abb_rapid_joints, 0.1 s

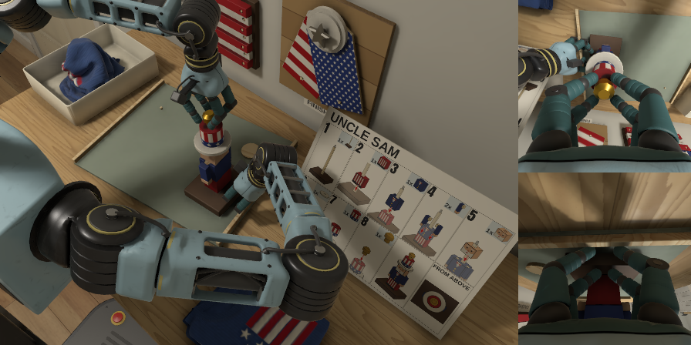R joints 65 65 -89 108 -86 55 38, 429 -189 37, 3 45 -89, -100 4 -1, 23, tips 18 -20 130, 19 20 130, -19 12 128, -19 -13 128. L joints 118 -12 -107 64 -56 84 161, 434 -124 264, 0 0 -100, -3 100 0, 16, tips 19 16 131, 19 -16 131, -19 -16 131, -19 16 131. Torso joints 701. Base. Camera -70 -560 935, 51 32 -80, 53 -85 -1
T_ROB_R: MoveAbsJ [65.0,64.9,-88.5,107.5,-85.6,54.8,37.6], vmax, fine, tool0;
T_ROB_R: g_MoveTo 22.9;
T_ROB_R: Set_thumb [18.1,-19.6,130.4];
T_ROB_R: Set_index [18.6,19.5,129.9];
T_ROB_R: Set_middle [-18.6,12.5,127.6];
T_ROB_R: Set_ring [-18.6,-12.7,127.8];
T_ROB_L: MoveAbsJ [117.7,-12.2,-106.9,63.7,-55.7,83.5,161.4], vmax, fine, tool0;
T_ROB_L: g_MoveTo 15.7;
T_ROB_L: Set_thumb [18.7,15.5,131.1];
T_ROB_L: Set_index [18.6,-16.4,131.3];
T_ROB_L: Set_middle [-18.6,-16.2,130.8];
T_ROB_L: Set_ring [-18.6,16.4,131.1];
Set_torso [700.9];
Set_base [0.0,0.0,0.0];

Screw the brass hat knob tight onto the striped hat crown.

T_ROB_R: MoveAbsJ [64.7,64.5,-88.9,106.7,-85.9,54.8,37.4], vmax, fine, tool0;
T_ROB_R: g_MoveTo 27.7;
T_ROB_R: Set_thumb [18.1,-22.1,130.8];
T_ROB_R: Set_index [18.6,21.0,130.6];
T_ROB_R: Set_middle [-18.6,21.4,130.7];
T_ROB_R: Set_ring [-18.6,-21.1,130.9];
T_ROB_L: MoveAbsJ [117.4,-12.6,-106.9,63.0,-55.8,83.8,160.1], vmax, fine, tool0;
T_ROB_L: g_MoveTo 7.5;
T_ROB_L: Set_thumb [18.7,10.6,131.1];
T_ROB_L: Set_index [18.6,-11.4,131.2];
T_ROB_L: Set_middle [-18.6,-12.2,130.8];
T_ROB_L: Set_ring [-18.6,11.4,131.1];
